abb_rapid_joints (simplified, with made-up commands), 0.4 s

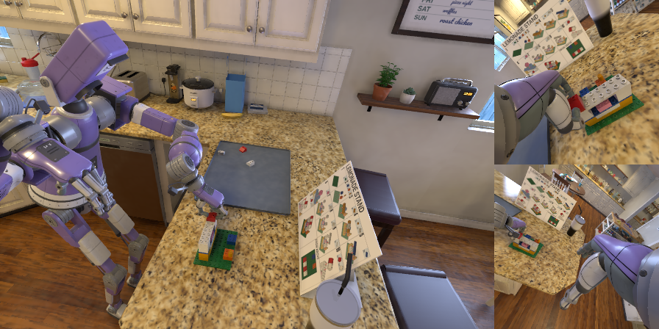R joints 104 71 -29 115 -93 113 -144, 379 -334 388, 0 0 -100, 100 0 0, 96, tips 15 -12 123, 21 106 124, 4 106 125, -13 107 122. L joints 92 9 -77 85 36 -88 76, 562 -63 96, 2 -3 -100, -100 -8 -2, 11, tips 17 -29 102, 17 -68 109, 6 -44 67, -10 -41 61. Torso joints 483. Base. Camera 782 -641 782, -15 80 -58, 97 24 8
T_ROB_R: MoveAbsJ [104.0,71.3,-29.3,115.1,-93.3,113.2,-143.6], v10, fine, tool0;
T_ROB_R: g_MoveTo 96.0;
T_ROB_R: Set_thumb [14.9,-12.1,123.1];
T_ROB_R: Set_index [21.1,105.7,124.2];
T_ROB_R: Set_middle [4.0,106.3,125.3];
T_ROB_R: Set_ring [-12.5,106.7,121.6];
T_ROB_L: MoveAbsJ [92.2,9.1,-76.8,85.3,35.9,-88.0,76.1], v10, fine, tool0;
T_ROB_L: g_MoveTo 11.4;
T_ROB_L: Set_thumb [16.8,-29.5,101.7];
T_ROB_L: Set_index [16.9,-67.8,108.9];
T_ROB_L: Set_middle [6.0,-43.9,67.4];
T_ROB_L: Set_ring [-10.4,-41.0,60.6];
Set_torso [483.3];
Set_base [0.0,0.0,0.0];

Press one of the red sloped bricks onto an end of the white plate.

T_ROB_R: MoveAbsJ [104.2,71.2,-29.3,115.1,-93.3,113.3,-143.6], v10, fine, tool0;
T_ROB_L: MoveAbsJ [93.1,9.5,-77.6,85.5,37.2,-88.0,76.4], v10, fine, tool0;
T_ROB_L: g_MoveTo 13.3;
T_ROB_L: Set_thumb [16.9,-27.9,101.9];
T_ROB_L: Set_index [16.9,-69.4,109.1];
T_ROB_L: Set_middle [6.0,-44.4,67.2];
T_ROB_L: Set_ring [-10.4,-40.9,60.6];
Set_base [0.1,0.1,0.0];
